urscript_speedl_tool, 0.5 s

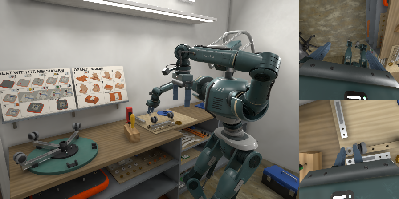R 8 487 1472, -25 91 34, 79 -1 61, 24. L 140 206 782, 0 100 0, -26 0 96, 110. Base. Camera 1408, 0 25 97, 100 -1 0

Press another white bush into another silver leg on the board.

speedl(in_tool([0.226, -0.035, 0.100, 0.00, 0.14, -0.01]), a=5) # right
rq_move(255) # right
speedl(in_tool([0.000, 0.000, 0.000, 0.00, 0.00, 0.00]), a=5) # left
rq_move(0) # left
set_base([0.000, 0.000, 0.000])
